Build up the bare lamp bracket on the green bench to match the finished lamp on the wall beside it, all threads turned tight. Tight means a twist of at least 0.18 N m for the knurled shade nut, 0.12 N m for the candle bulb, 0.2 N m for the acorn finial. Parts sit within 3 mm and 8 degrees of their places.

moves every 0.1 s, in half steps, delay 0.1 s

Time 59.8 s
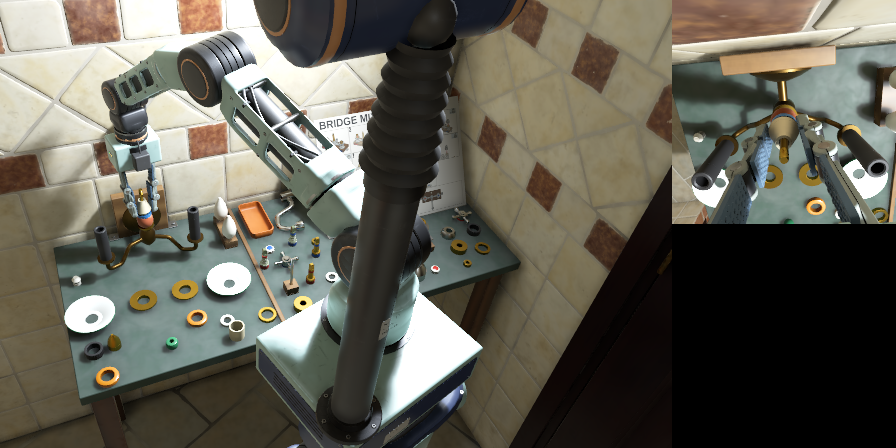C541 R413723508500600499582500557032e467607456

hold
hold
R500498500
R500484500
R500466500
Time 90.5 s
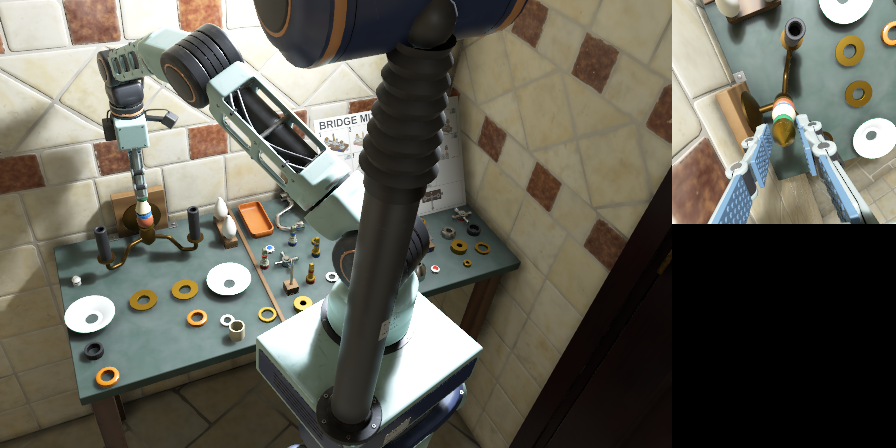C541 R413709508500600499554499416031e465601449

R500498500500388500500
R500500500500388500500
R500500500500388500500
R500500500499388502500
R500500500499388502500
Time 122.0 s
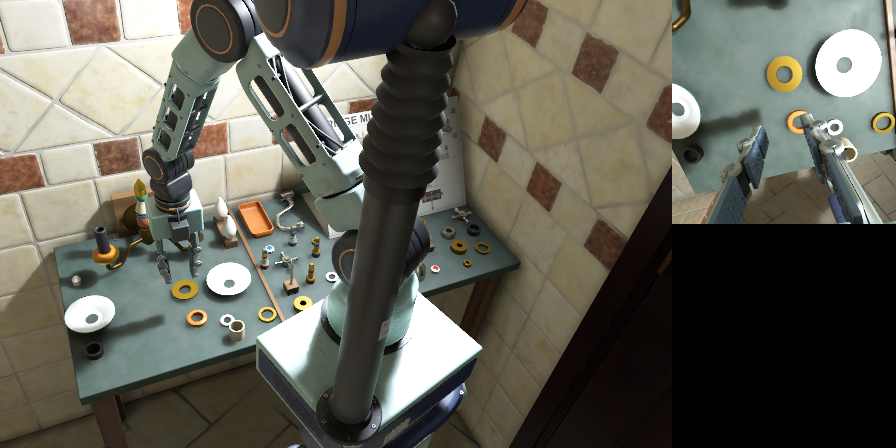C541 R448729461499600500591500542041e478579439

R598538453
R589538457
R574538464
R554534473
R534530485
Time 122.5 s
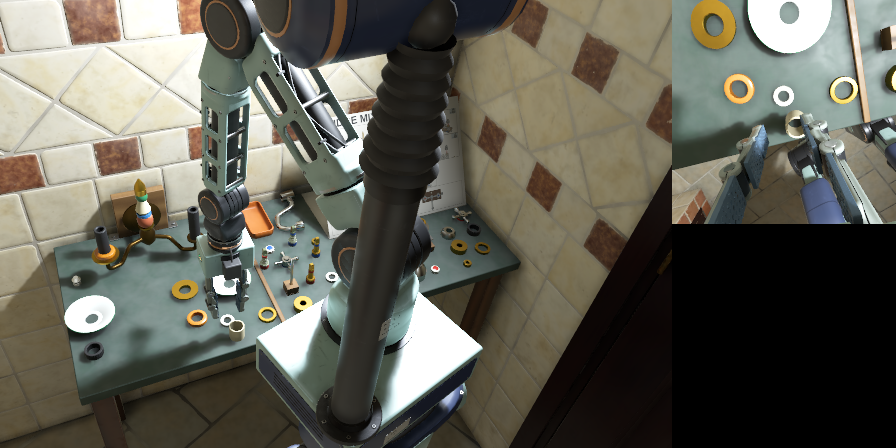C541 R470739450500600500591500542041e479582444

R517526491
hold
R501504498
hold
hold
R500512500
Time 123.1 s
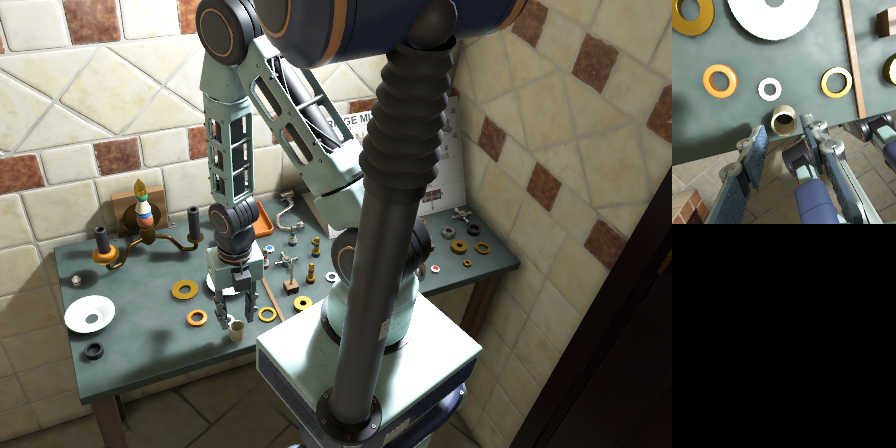C541 R472743449500600500591500542041e477585446

R500522500
R499530502
R499532502
R500526500
R500518500
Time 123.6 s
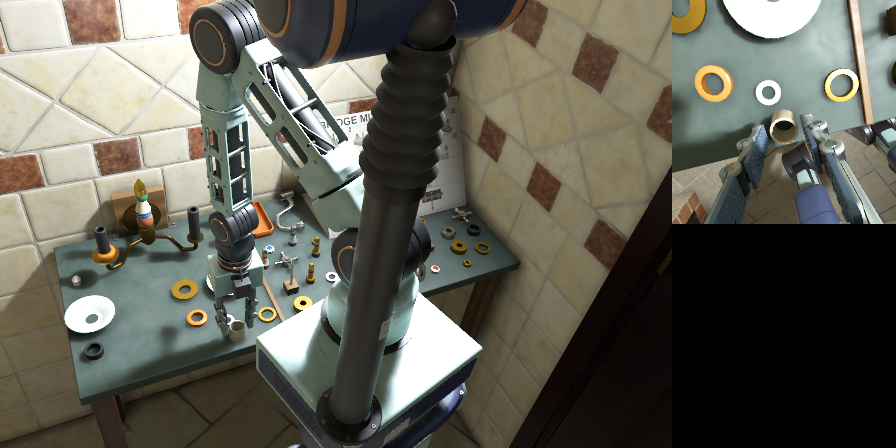C541 R472749449500600500591500542041e473592450

hold
R500502500
R500500500500500500485
R500502500
hold
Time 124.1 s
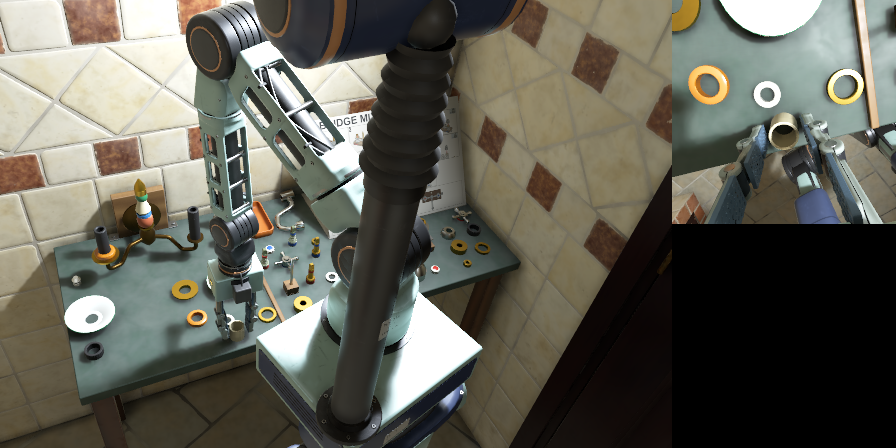C541 R472751449500600500591500542036e473593450

hold
hold
hold
R500484500
R497466501
R483448506
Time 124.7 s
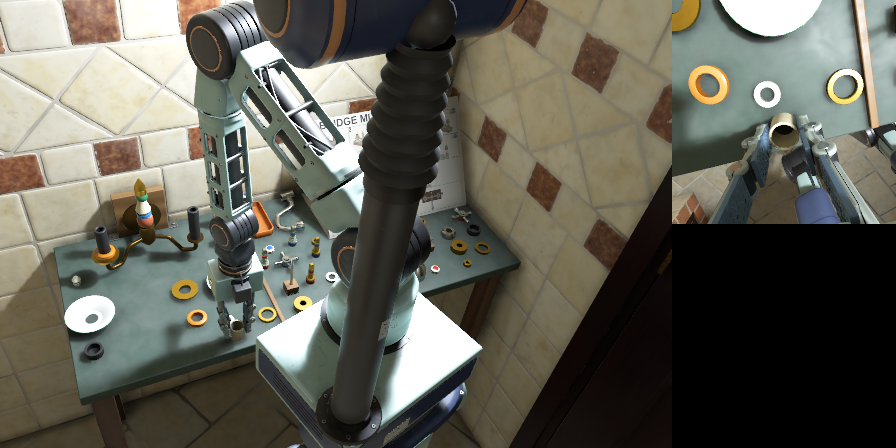C541 R472749450500600500591500542031e474589449

R462440518
R436440532
R415444544
R401450549
R398454550e496498491
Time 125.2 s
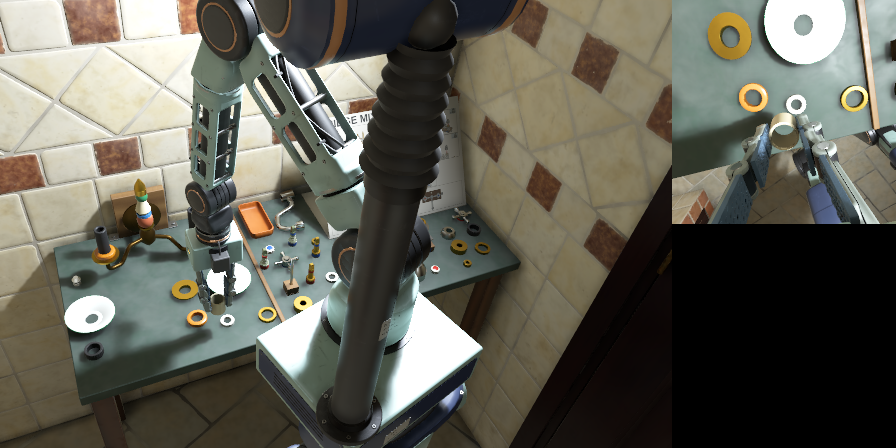C541 R457733457500600499591500542031e478580440

R396456549
R395458551
R395458551
R397458552
R398458550
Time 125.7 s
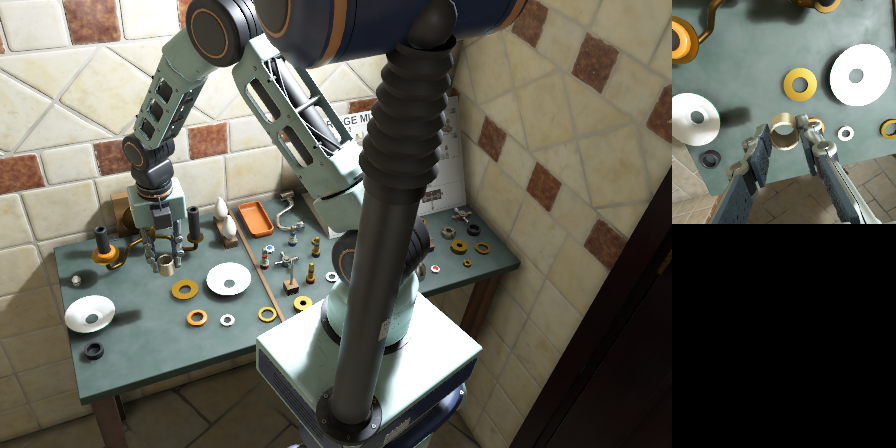C541 R429722470501600499591499542031e473584440

R397458552
R403462548
R411468543
R424478537
R439490530
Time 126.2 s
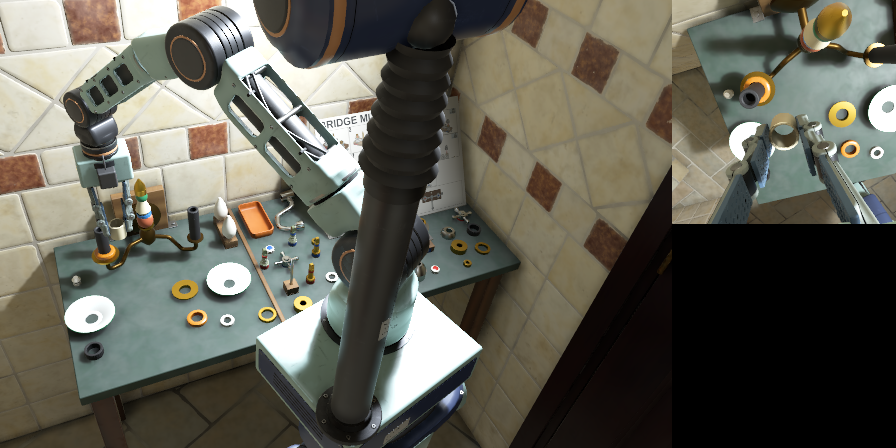C541 R403712483501600499591499542031e465597443

R461504519
R478512510
R493510505
R499504502
hold
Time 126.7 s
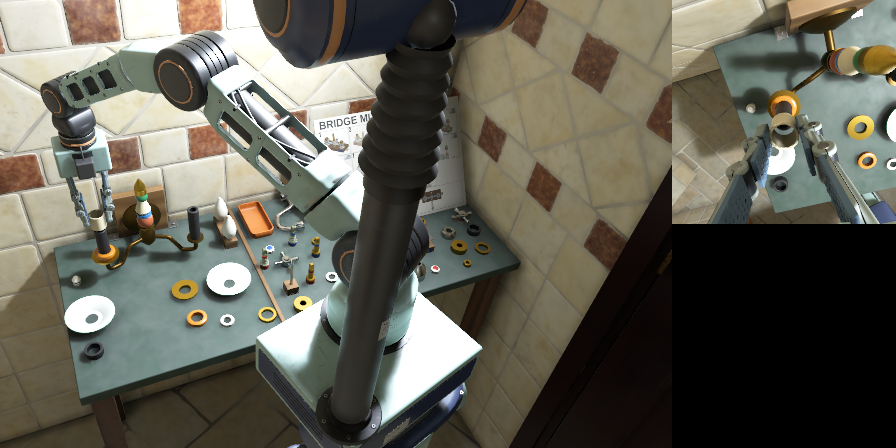C541 R396713486500600500591500542031e462603445

hold
R500506500
R498516499
R498522499
R500526500
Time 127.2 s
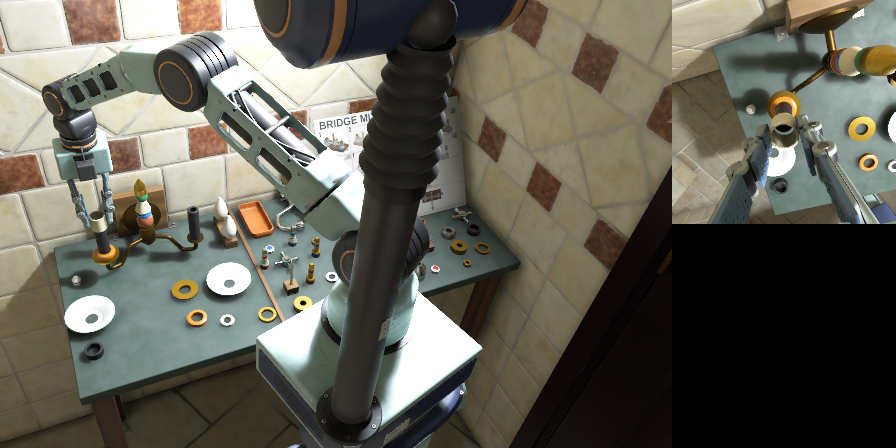C541 R396715486500600499591500542031e461604445

R500538500
R500550500
R500554500
R499546502
R500534500
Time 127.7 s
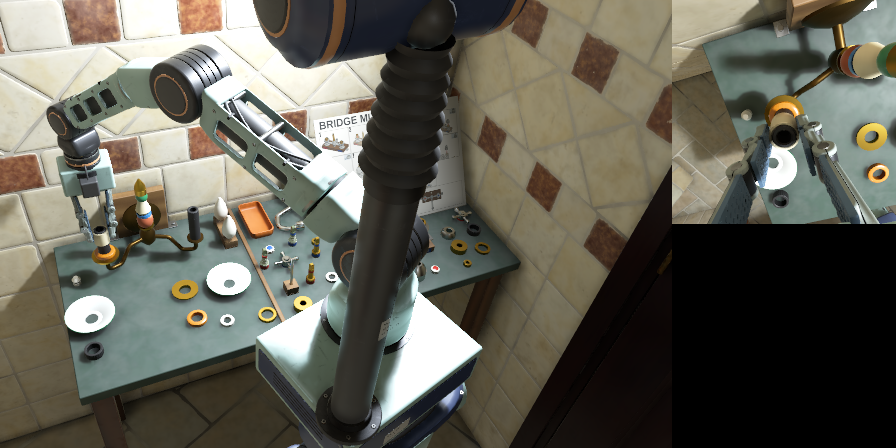C541 R396727486500600499591500542031e459611447

R500522500
R500510500
hold
hold
R500500500500500500510
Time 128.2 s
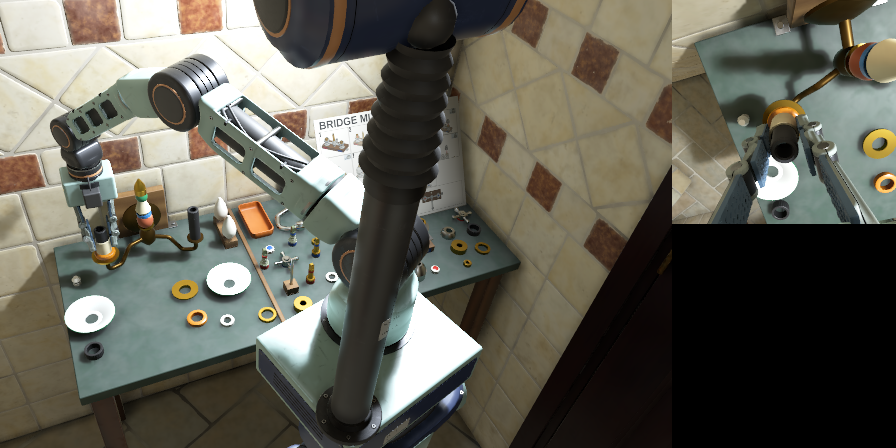C541 R395731486500600500591500542031e458613447

R500500500500500500509
hold
hold
R500496500
R500482500
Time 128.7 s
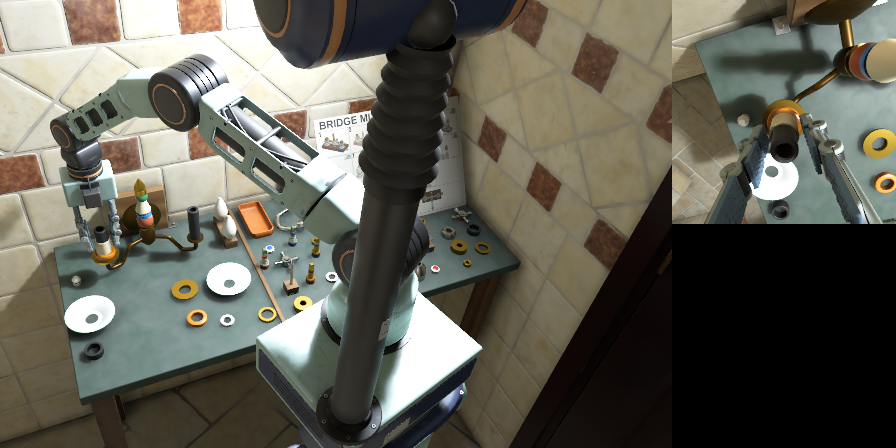C541 R395731486500600500591500542040e458613447

R503462499
R505440499
R513426498
R532436493500510500500
R556458486498522499509
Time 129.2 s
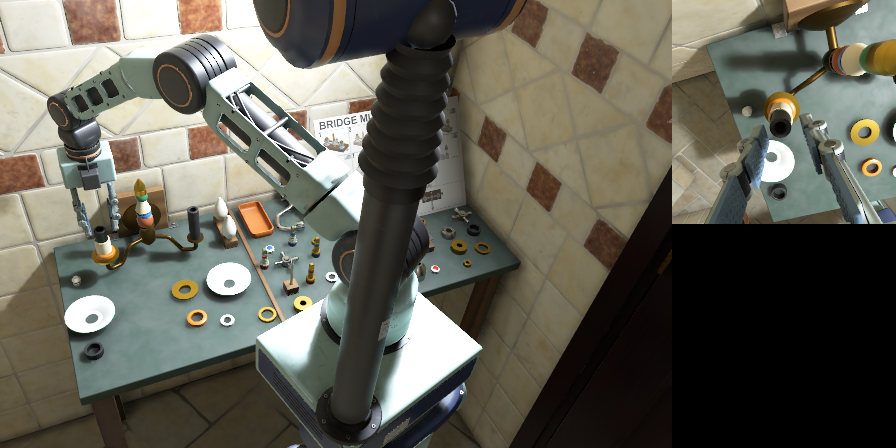C541 R399716486500600500592500539040e463601445

R584492479498536499500
R603518473498548499500
R614534470498556499500
R615540471501558498500
R618546471499556497500
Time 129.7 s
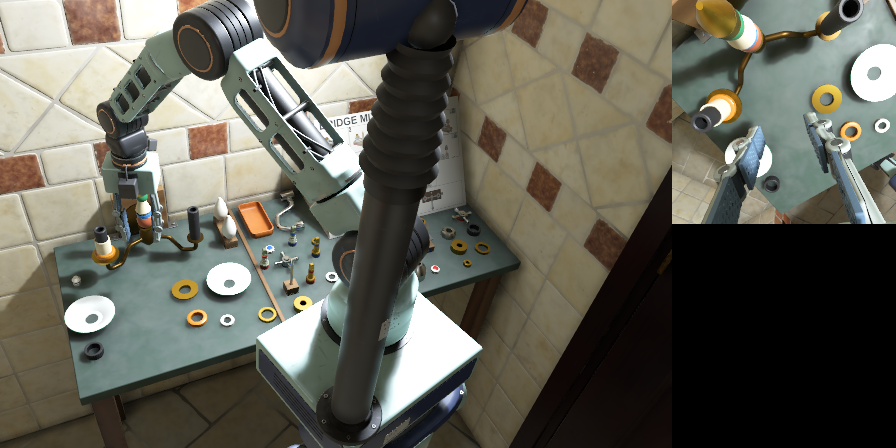C541 R426720479499600500600501496049e472585440

R619546469498556499500
R618544471498558499500
R615544471499558497500
R618546471499558497500
R616544470498556499500
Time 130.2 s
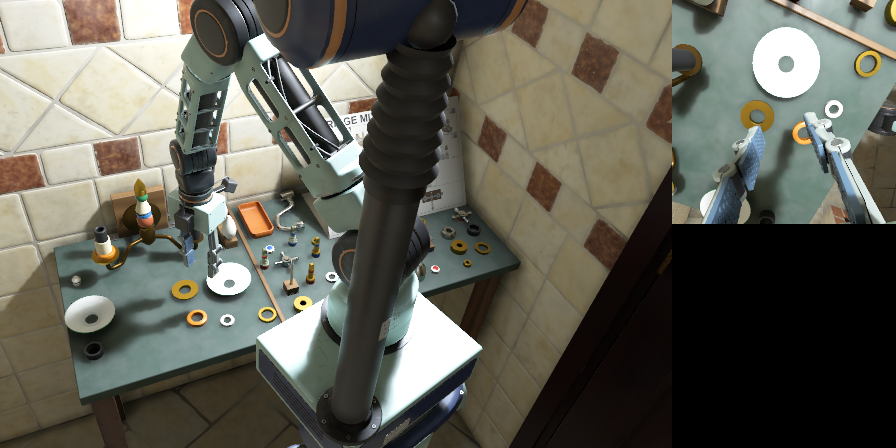C541 R457732471500600500584500445049e478581442

R611542471498552499500
R603540473499550497500
R585532480501542498500
R567526483500532500500
R548518488500518500500
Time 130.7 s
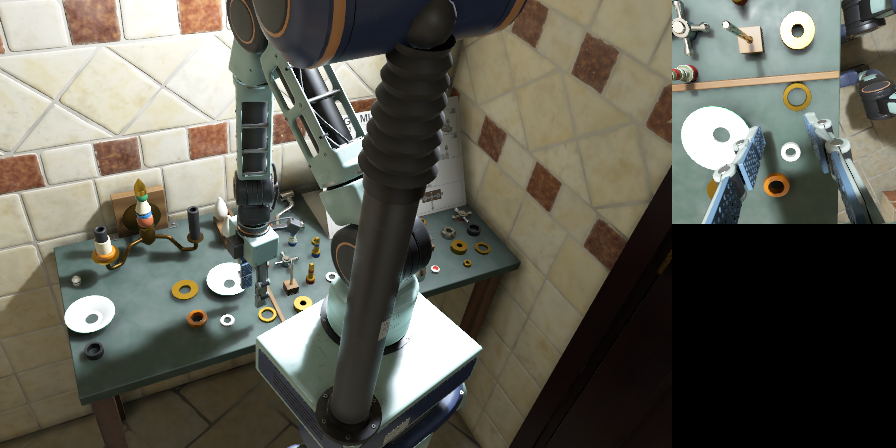C541 R483742465500600500554500416049e489584456

R533512491498506499500
R515506495
hold
R500500500500500500500
hold
hold
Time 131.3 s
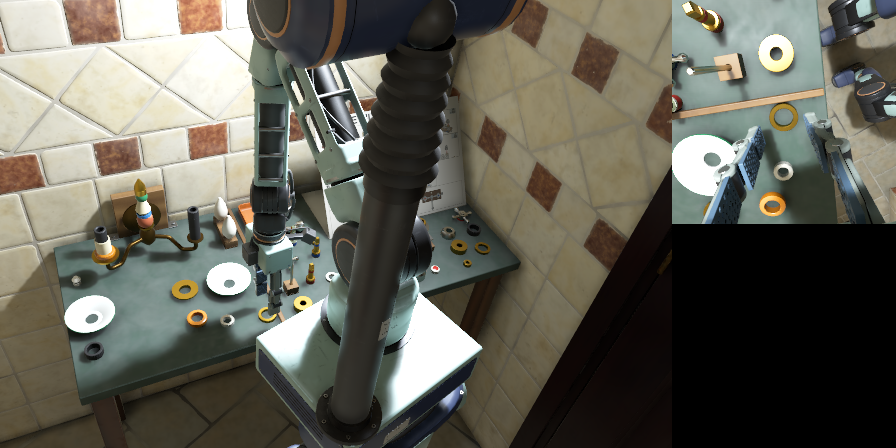C541 R487743464500600499551499414049e492585460

R500514500
R500528500
R500538500
R499542502
R500536500
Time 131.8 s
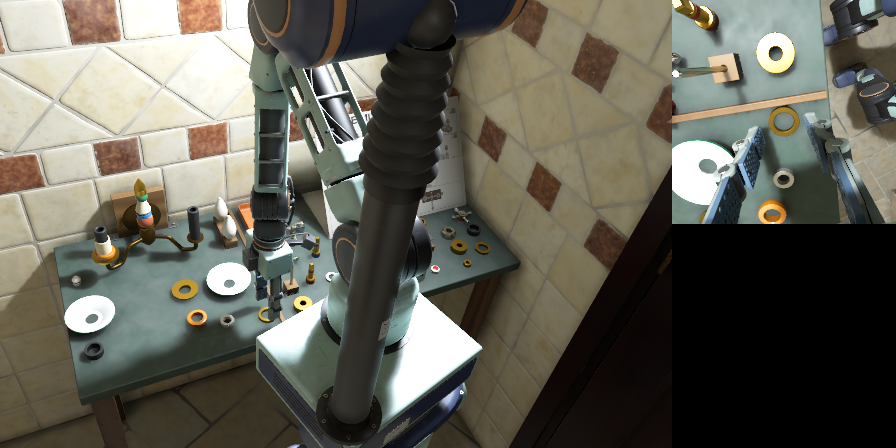C541 R487750464500600499551499414049e491593466

R500524500
R500512500
hold
hold
R500498500500500500485
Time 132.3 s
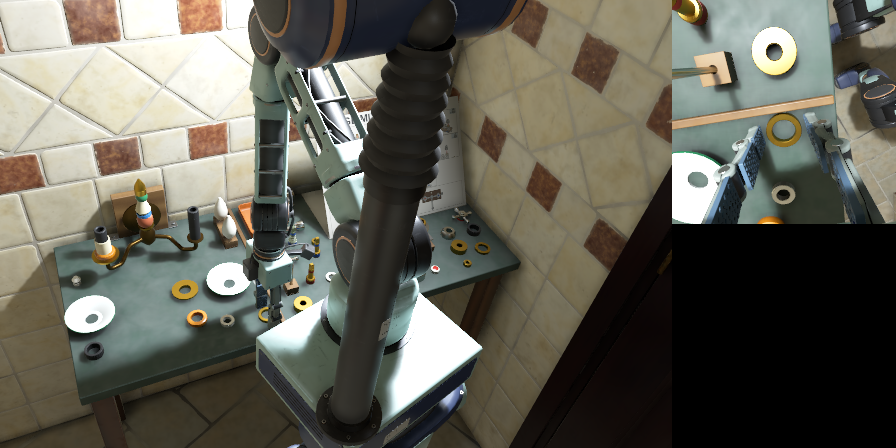C541 R487754464500600499551499414049e491596469

R500500500
hold
R500502500
hold
hold
R497484501
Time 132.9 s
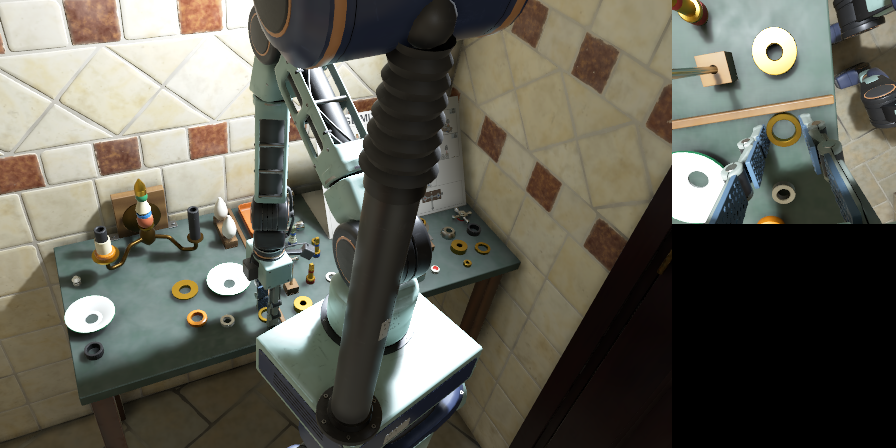C541 R487754464500600499551499414038e491596469

R490466501
R466452508500496500500
R436444514500490500500
R408442524501482498500
R389444529501476498500
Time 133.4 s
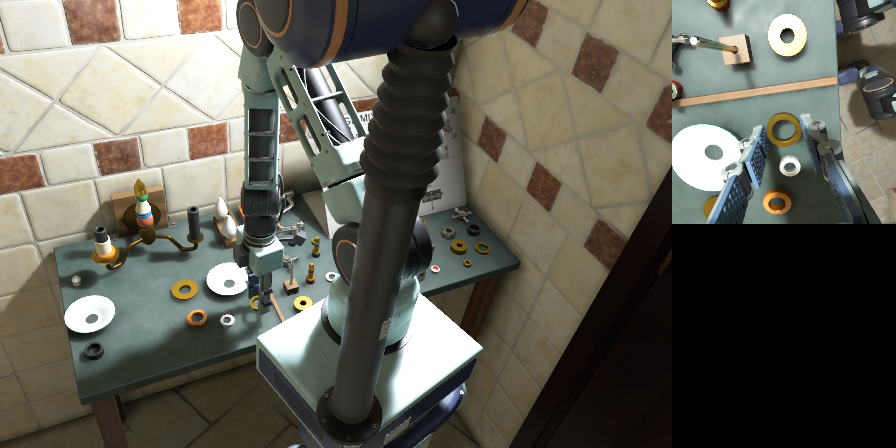C541 R477743466500600499555499417038e482585452

R382448529500474500500e446486421
R380448528500474500500e462494441
R379448530502474501500e468500454
R382450529502474501500e473508466
R382450529499474502500e475514479
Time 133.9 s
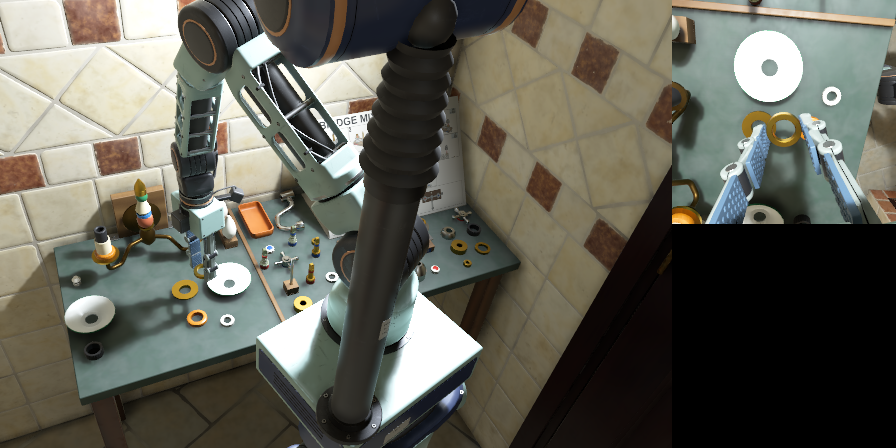C541 R445729474501600500574499433038e471584436

R383450532499474502500
R381450531501474503500
R382450529502474501500
R386454527502476501500
R397466527501478503500
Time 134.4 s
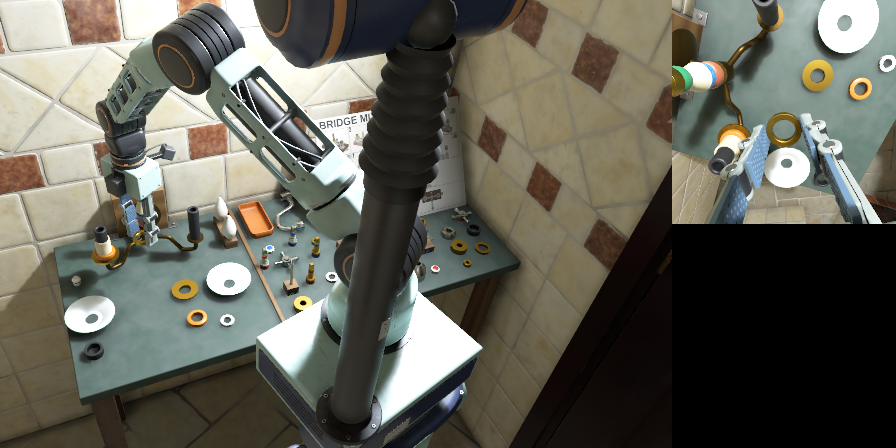C541 R414715482501600499588498453038e463593435

R414486522501482503500
R435504518501486503500
R460518509501490503500
R483524506501494503500
R496518502
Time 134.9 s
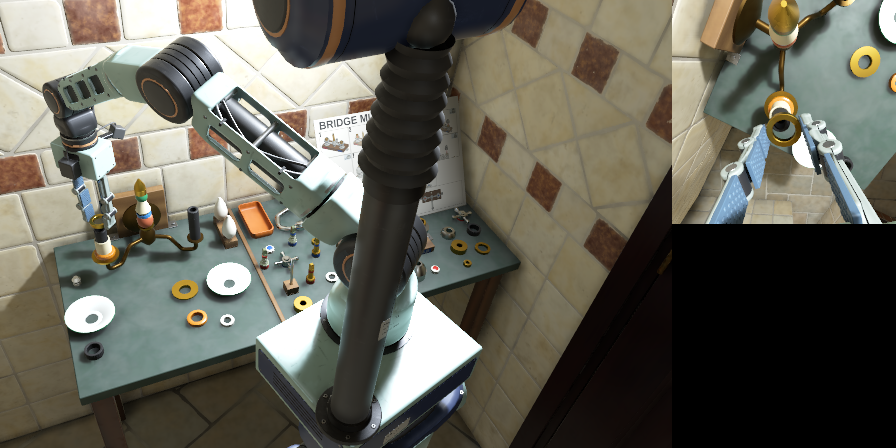C541 R396714486501600499594499465038e457605438

hold
hold
hold
R498508499
R498514499
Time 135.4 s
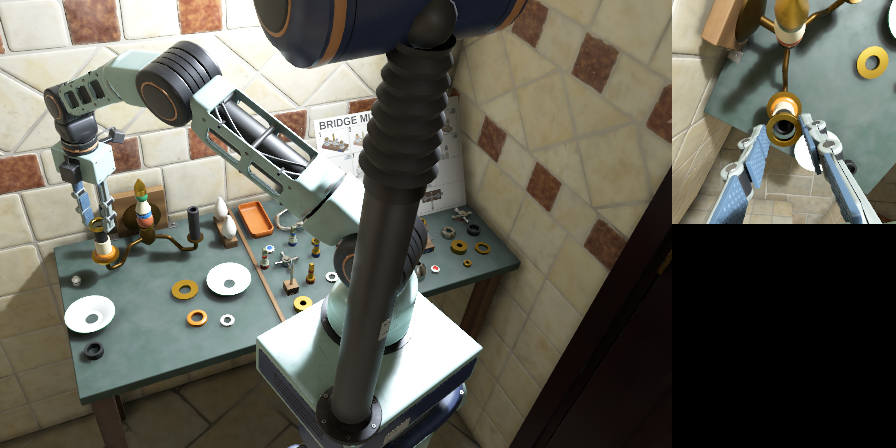C541 R396716486500600500594500466038e457605439

R500518500
R500520500
R500526500
R500530500
R500526500
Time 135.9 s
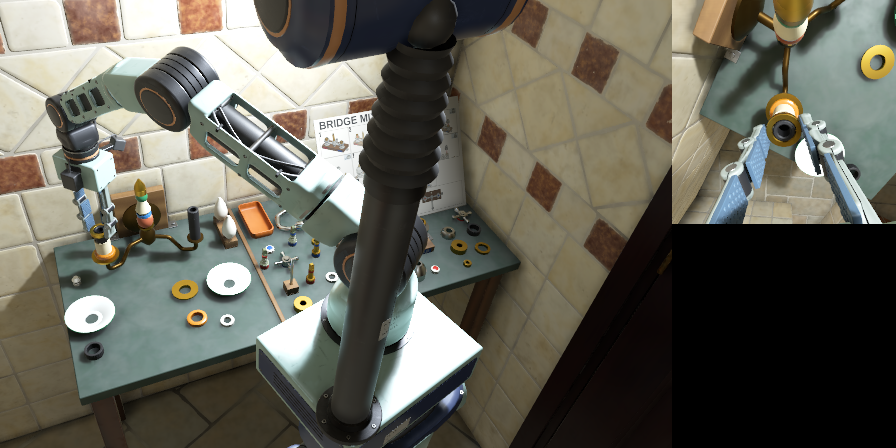C541 R396722486500600500594500466038e456609439

R500518500
R500508500
hold
R500500500
hold
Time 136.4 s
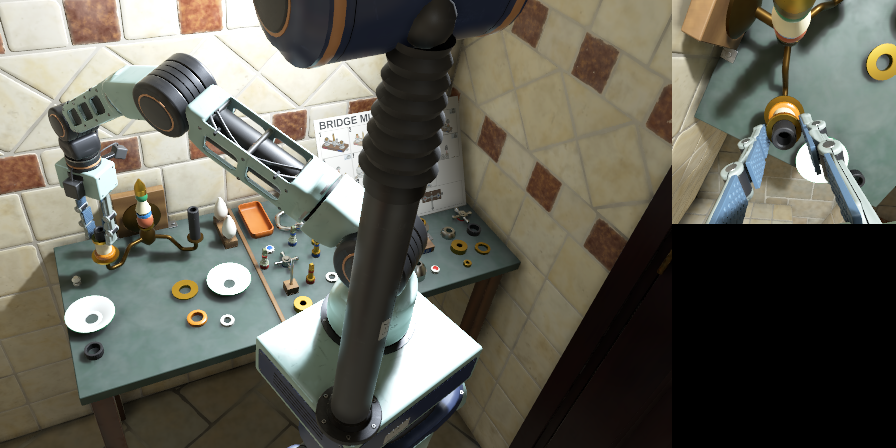C541 R395725486500600500594500466038e455610440

R500500500498500499510
R500500500500500500509
R500500500500500500500
hold
R500498500
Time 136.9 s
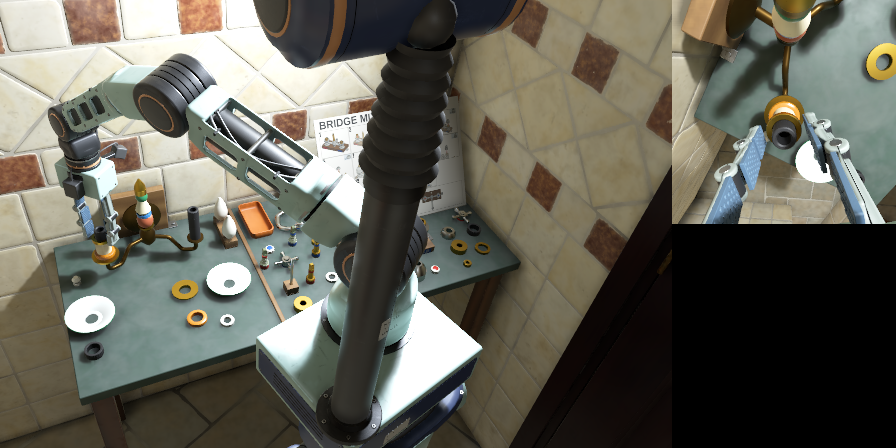C541 R395725486500600499594500466048e455610440

R502484501
R501464498500498500500
R499452490500490500500
R500456477500480500540
R498480451500472500540
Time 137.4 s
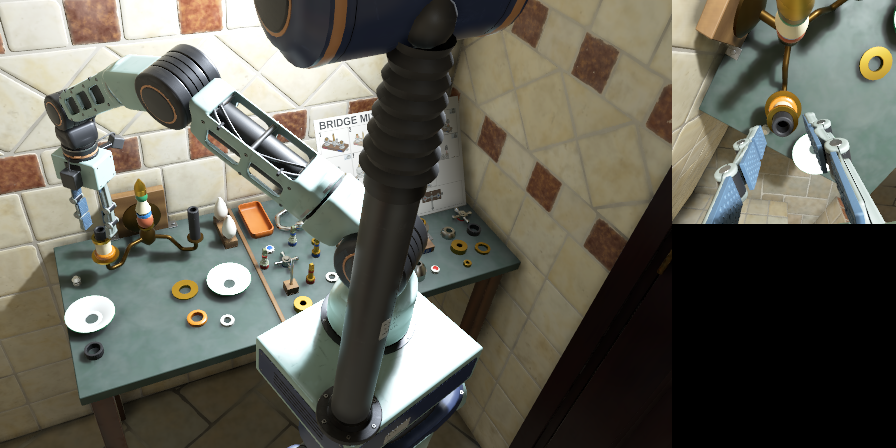C541 R395717484500600499596500473048e457604438

R499510426500466500540
R498542407501456498540
R497562401501450498540
R498578411500450500529
R500586428500452500500
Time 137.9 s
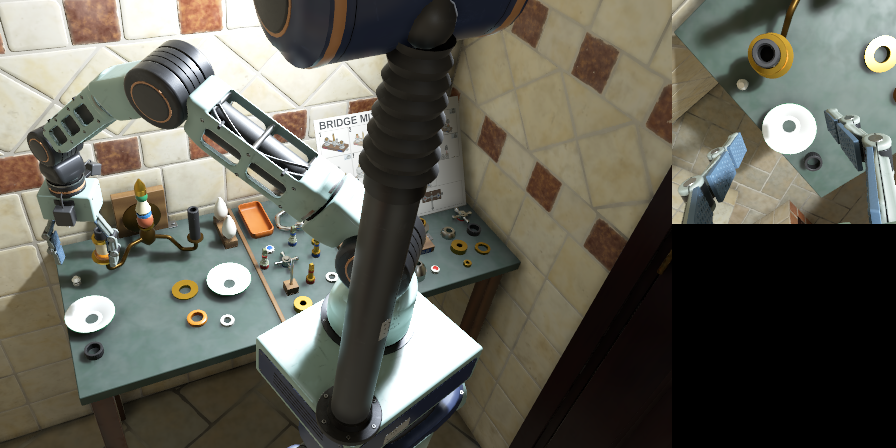C541 R395728461500600500599500513108e455602429

R499582453498460499500
R498572476498470499500
R499552490499480502500
R500536496499488502500
R502516501
